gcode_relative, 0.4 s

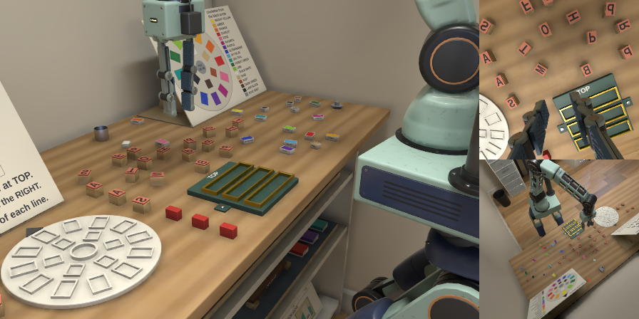R 432 243 172, 0 0 -100, 4 -100 0, 33. Base. Camera -229 817 435, 61 -69 -40, -75 -66 0

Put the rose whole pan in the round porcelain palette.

G91 G1 X72.9 Y-40.6 Z-40.7 A0.4 B0.1 C0.6 S33.3
